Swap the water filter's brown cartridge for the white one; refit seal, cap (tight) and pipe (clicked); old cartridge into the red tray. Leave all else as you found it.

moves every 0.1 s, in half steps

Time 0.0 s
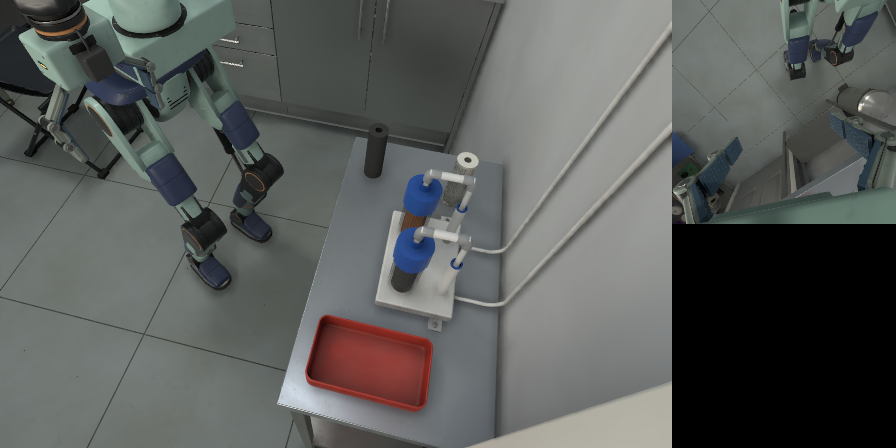C557 R414625377500600501561500579138e410500445

hold
B504498500
B516494500
B530489500
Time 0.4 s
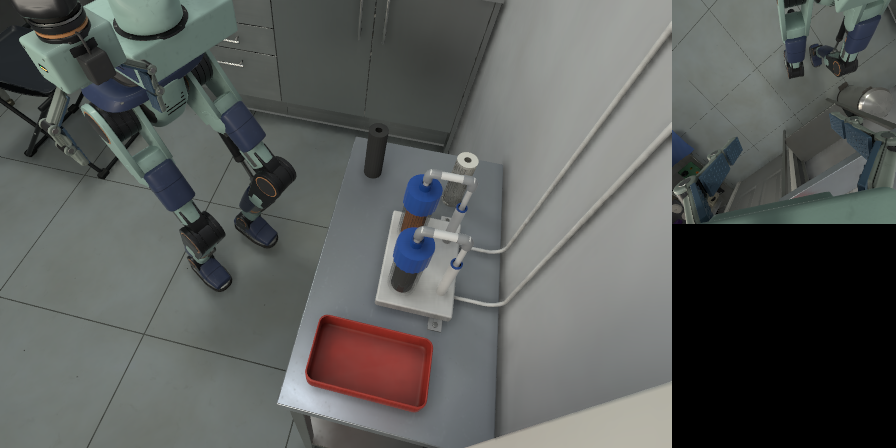C557 R416625373500600500561500579138e411500443

B543484499
B549482499
B551481499
B548482500
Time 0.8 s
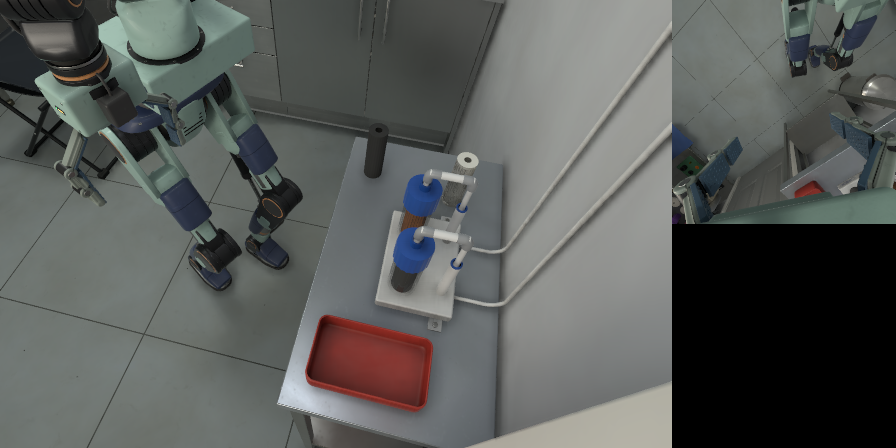C557 R428625353500600501562500579138e422500424

B540485500
B526491500
B511496499
hold
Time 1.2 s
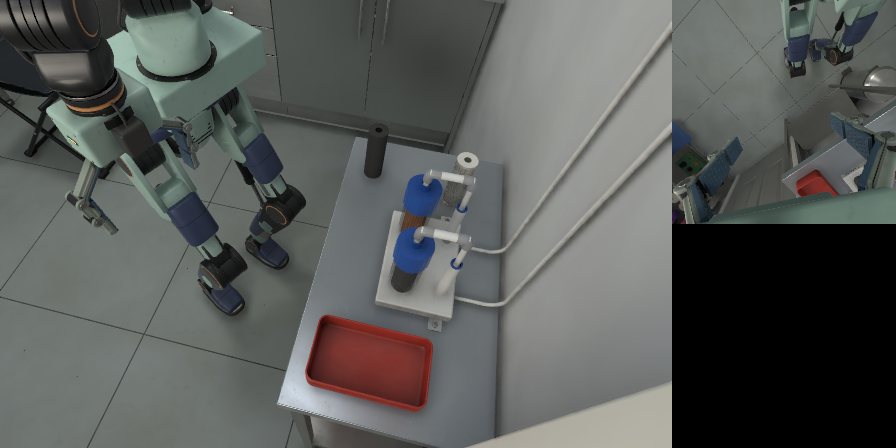C557 R434625344500600501562500579138e429500413

hold
hold
hold
hold
R513498501500498500460
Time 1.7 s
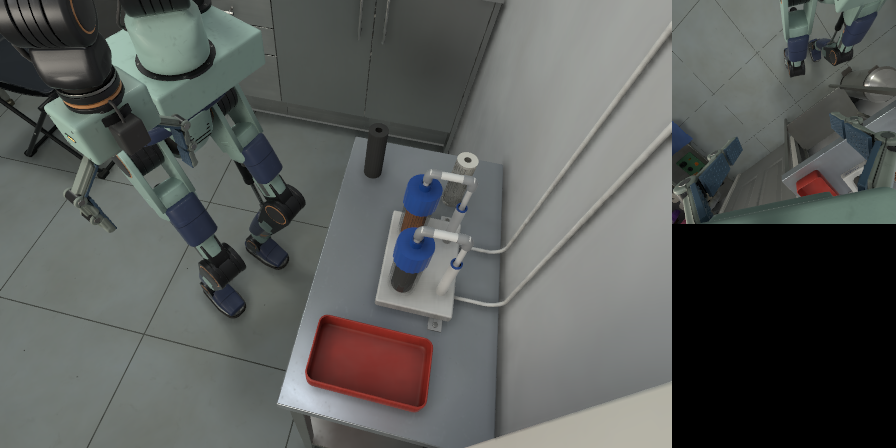C557 R433625345500600501562500579138e429500413

R531498503500498500460
R558494504500496500460
R580492504500492500460
R595490506500490500460
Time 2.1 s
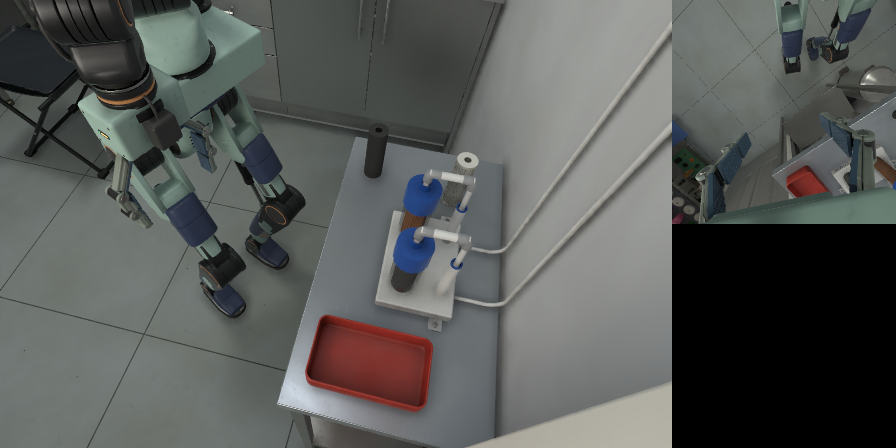C557 R445624346499600501559500581108e431500414

R601492507500490500460
R604490508501490497463
R604490508501490497500
R604490508501490497500
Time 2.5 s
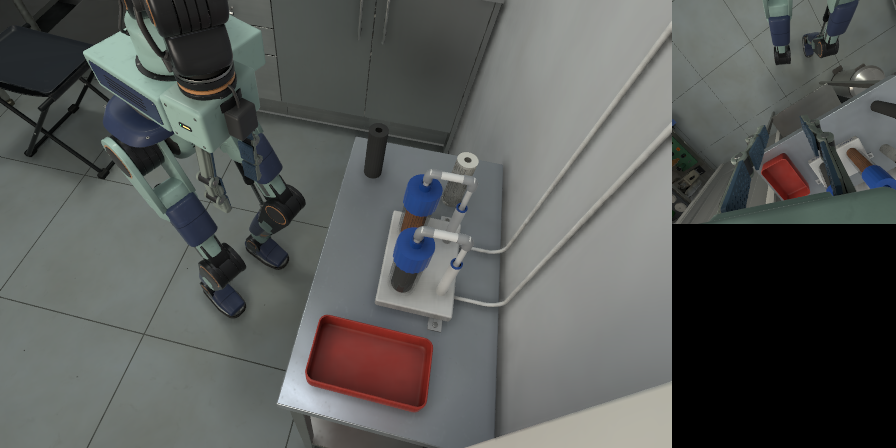C557 R467622347499600500553500585056e435501411

R604492508501490497500
R601492507499492498500
R601490507500490500500
R604490508502490499500
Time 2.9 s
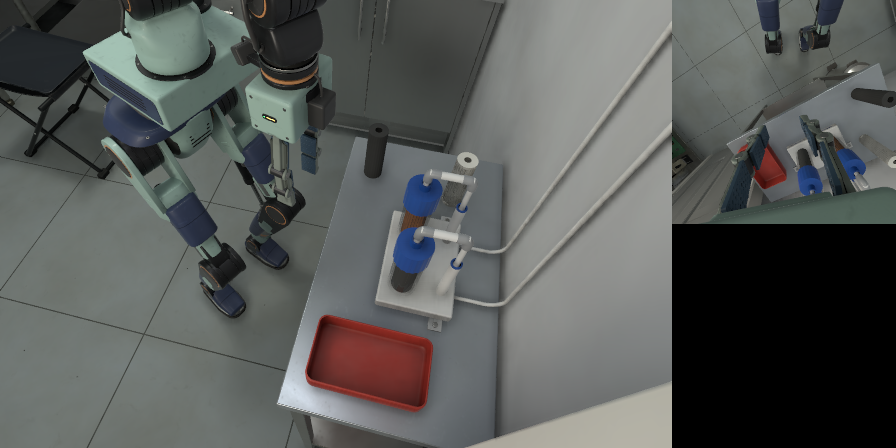C557 R490620348499600500546500589056e443503406

R603490506501490497500
R604490508499490498500
R602490509499490498500
R604490508499490498500
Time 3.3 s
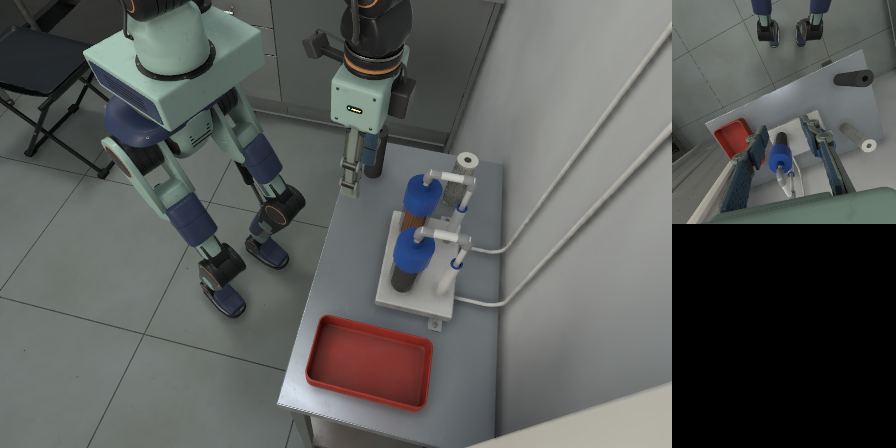C557 R512617350499600500539500592056e453508401

R603490506499490498500
R605492507501490497500
R601492507501492497500
R601490507499492498500
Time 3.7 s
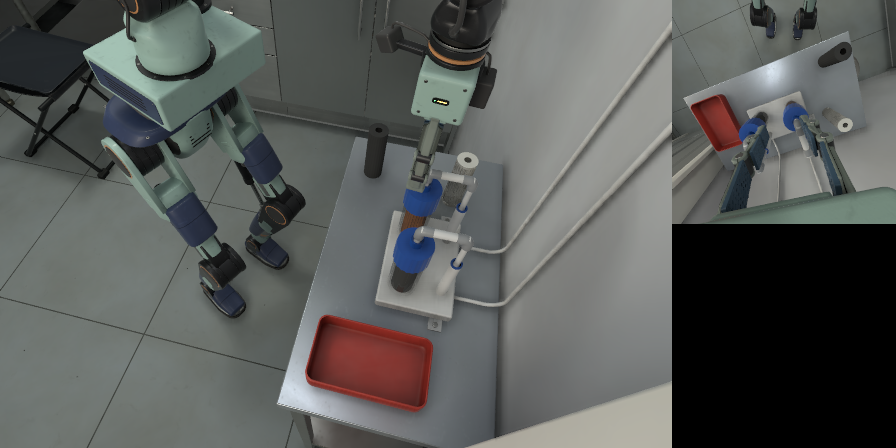C557 R535615351499600500533500594056e466515396

R599490508499490498500
R587494507499490498500
R567500503499494498500
R543508503499496498500
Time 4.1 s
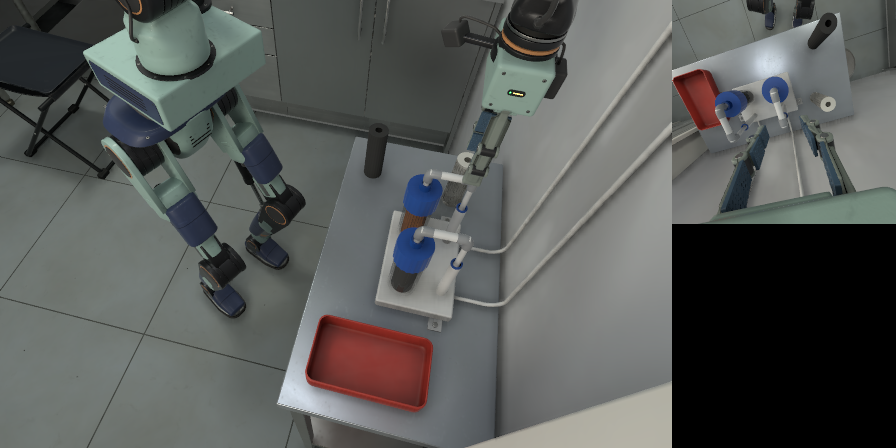C557 R554614352499600500527500596056e478524392

R521516503499496498500
R507512500
hold
R500502500502500499500
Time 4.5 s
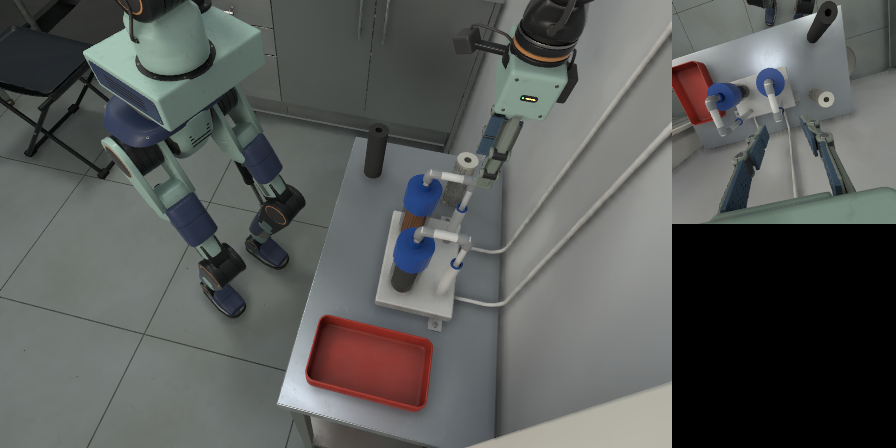C557 R557616353500600499525501597056e481526392

hold
R499500498
hold
hold
hold
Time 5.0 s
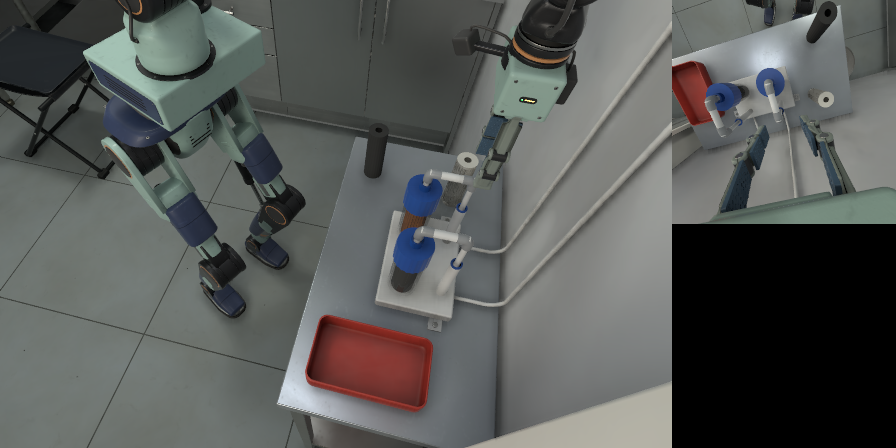C557 R557616353500600500525500597056e480526392

R497510499500500500477
R493520497
R489534495
R487542492
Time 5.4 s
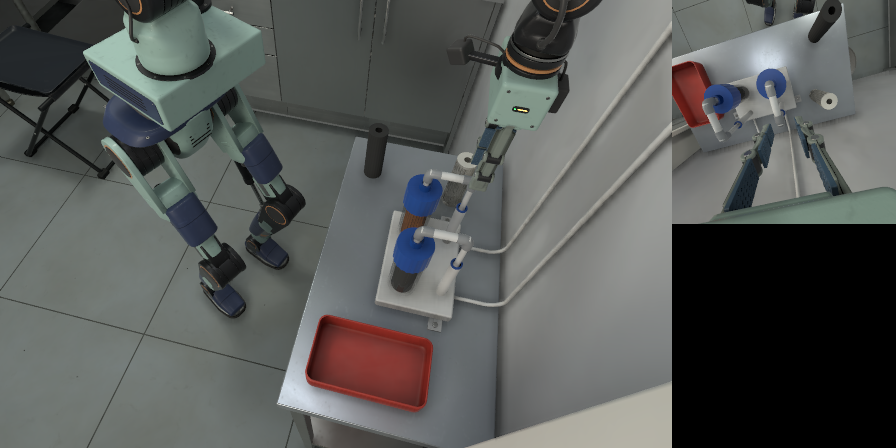C557 R555620352500600500525500597034e480527391

R489536495
R493526497
R496512498
hold
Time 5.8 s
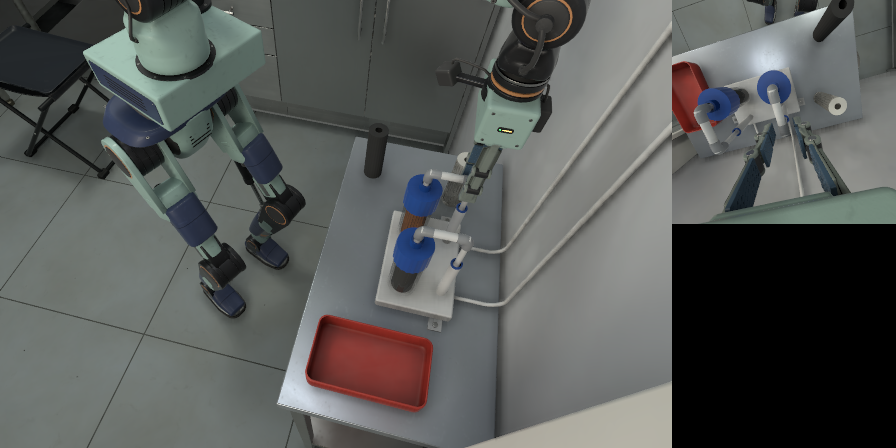C557 R554627351500600500525500597033e480527390

hold
hold
R500500500500500500467
hold
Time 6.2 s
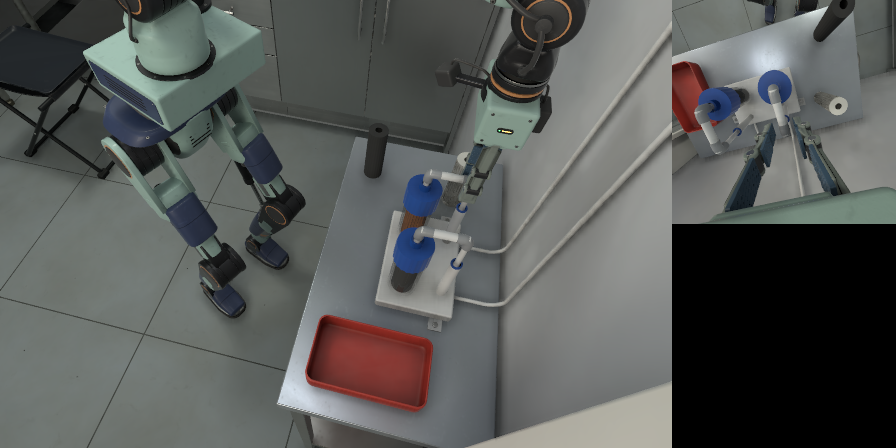C557 R554626351500600500525500597030e480527390

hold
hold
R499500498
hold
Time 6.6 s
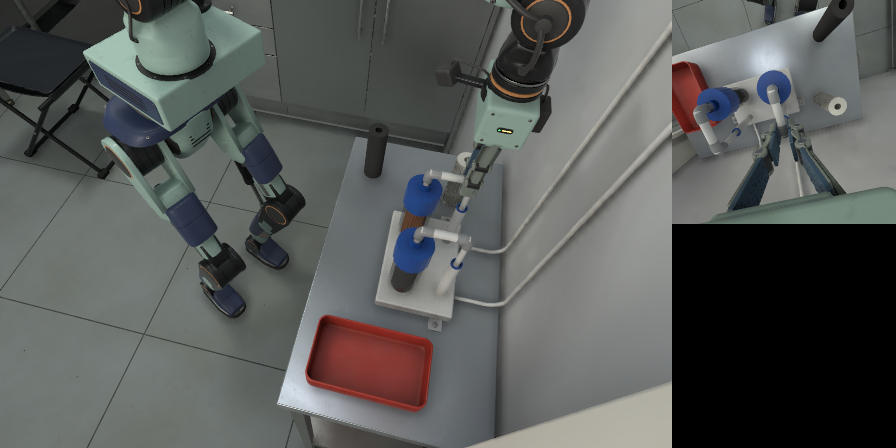C557 R554627351500600500525500597014e480527390

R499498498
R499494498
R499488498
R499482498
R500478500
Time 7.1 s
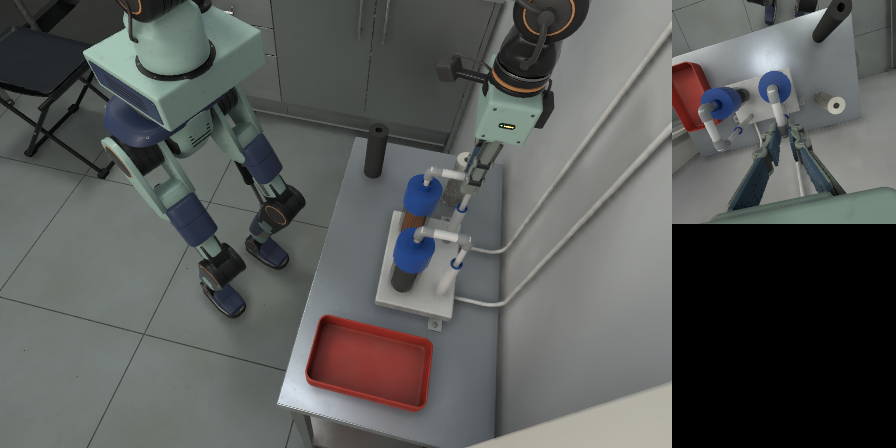C557 R553624351500600500525500597015e480527390

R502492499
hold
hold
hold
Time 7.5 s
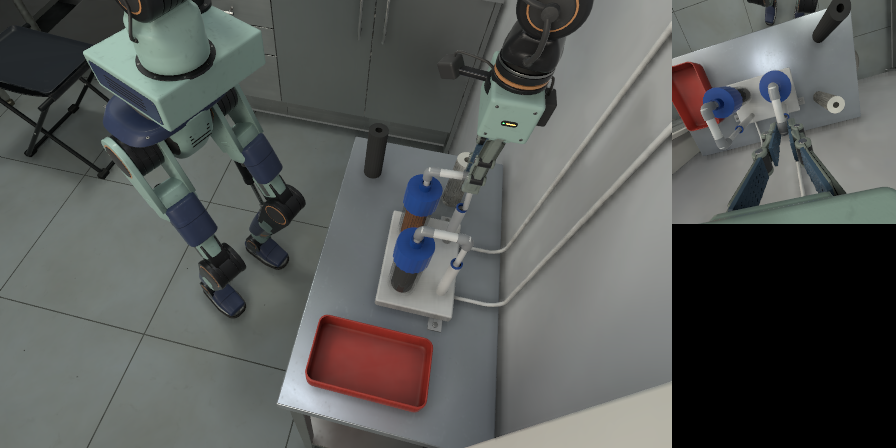C557 R554623351500600500525500597014e480527390

hold
R501496502502498506500
R501494502502498511500
R500494500502500513500
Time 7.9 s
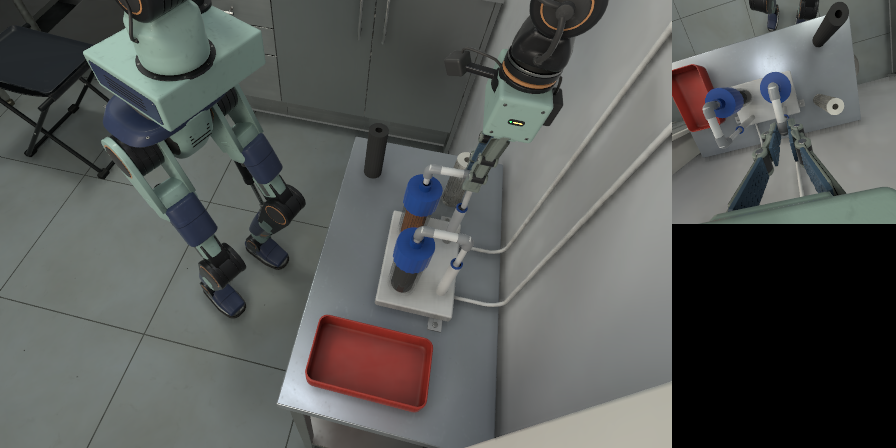C557 R554623351495600501524500597014e482529390

R500494500502500513500
R500496500503500508500
hold
hold
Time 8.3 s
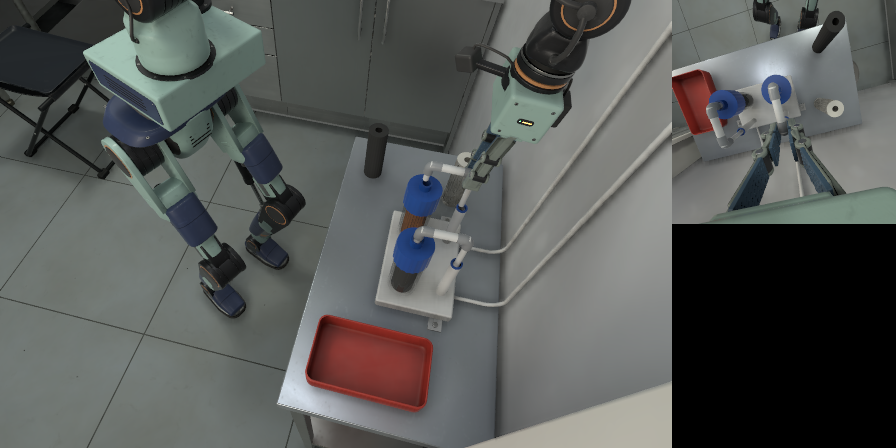C557 R554622351490599503525500597014e485532389

hold
R500500500500514500500
R500500500500534500500
R501502502500558500500
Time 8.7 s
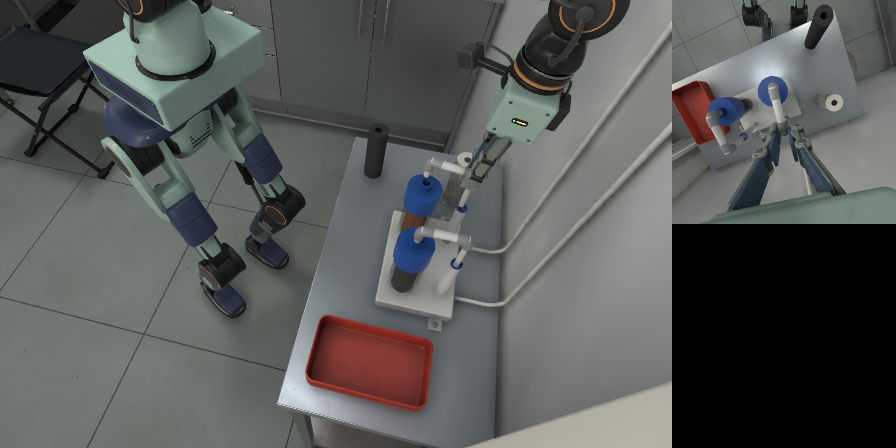C557 R554622351491599504542500591014e485532389

R502504503500580500500
R503506505500592500500
R504508502500596500500
R503508501502594499500
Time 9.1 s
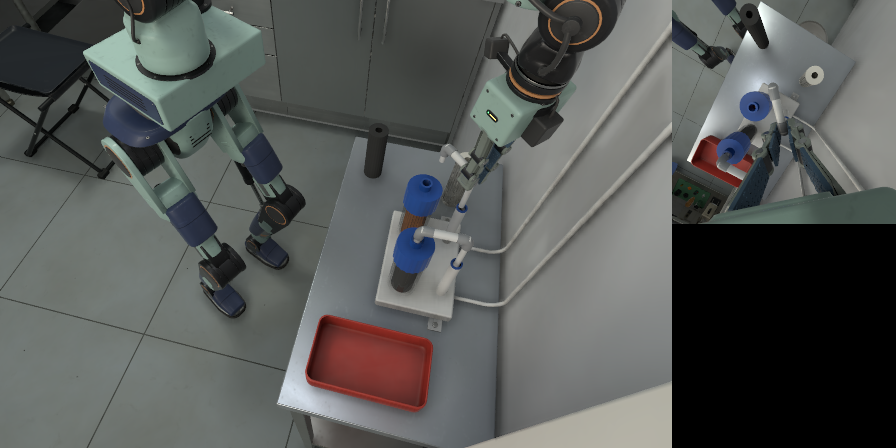C557 R554623352495599509590500544014e486532391

R504506502502596499500
R504504502500598500500
R506504501500596500500
R506504501500590500500
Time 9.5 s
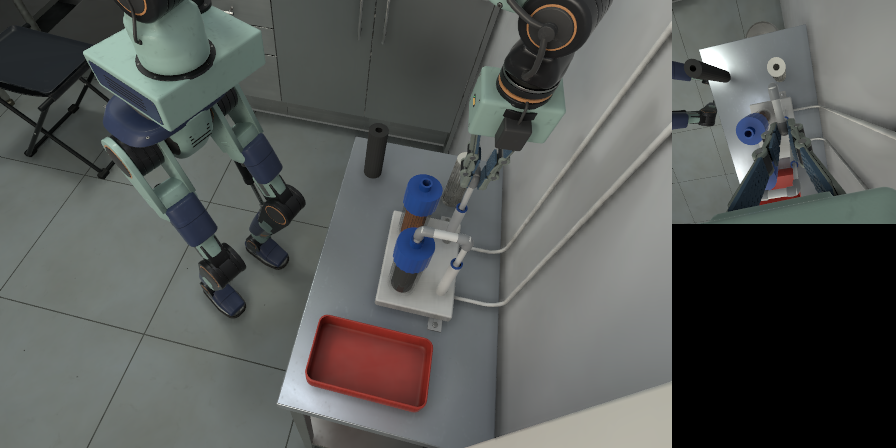C557 R555624352502600509596500473014e486530394

R504504499500578500500
R505502504496550501500
R508502509491524504500
R508502512488508508500
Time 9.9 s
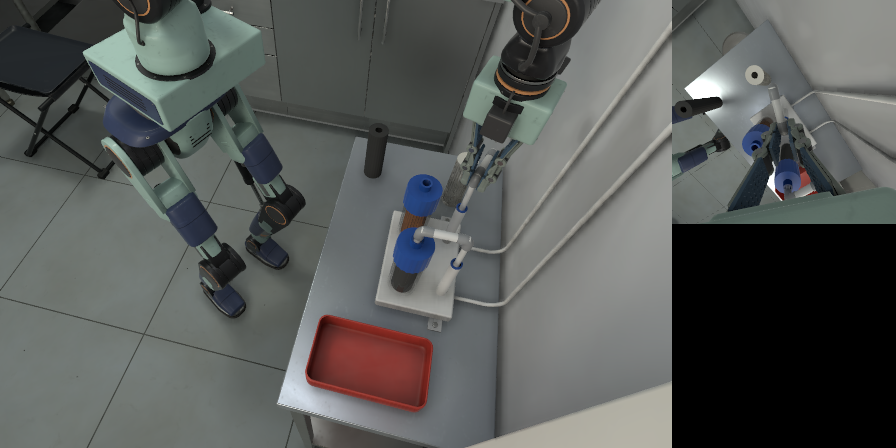C557 R556625353502600503582500443014e487528399

R508502509490500507500
hold
hold
hold
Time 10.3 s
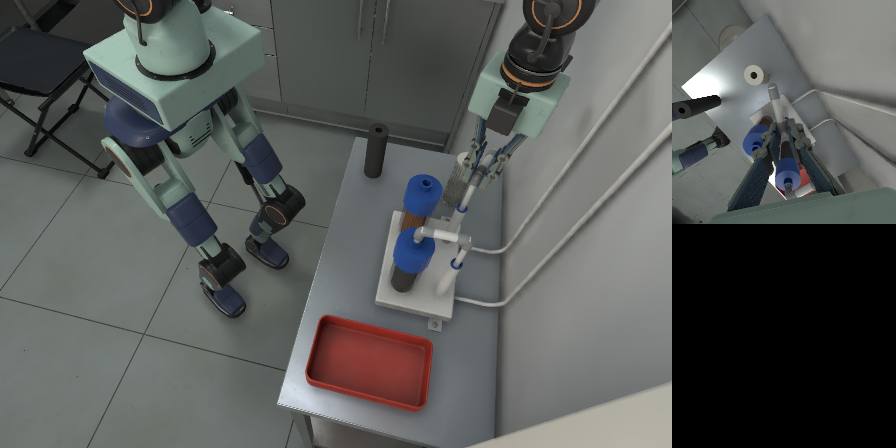C557 R557625353499600500583500444014e488529402

R501500502500500500540
R501500502500500500540
R501500502500500500540
R499500498500500500540
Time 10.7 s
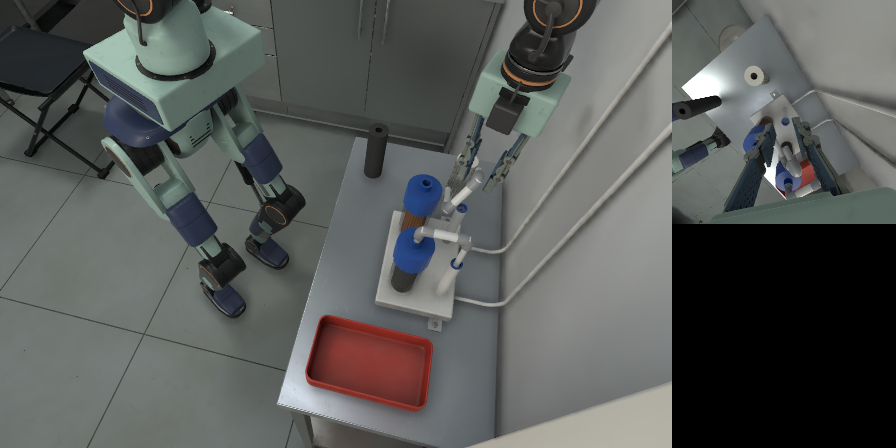C557 R557625354499600499583500444038e489529402

R499500498500500500540
R500500500500500500533
R500500500
hold
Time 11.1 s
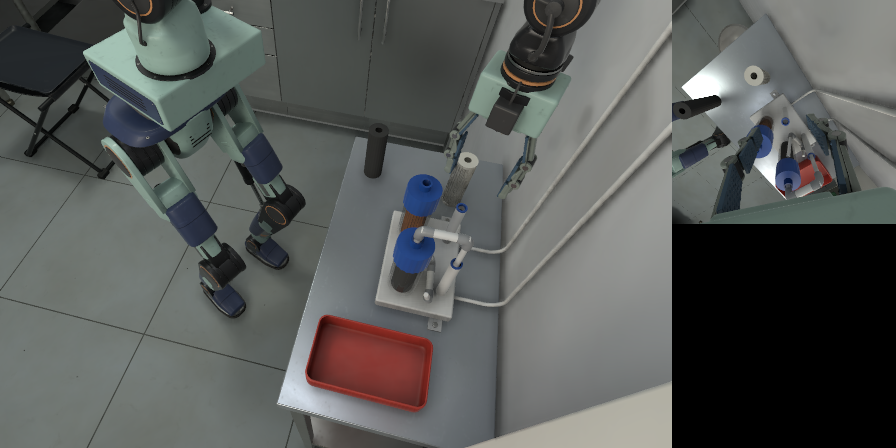C557 R557625354499600499583500444078e489529402

R500494500
R500482500
R500468500
R500458500500502500500
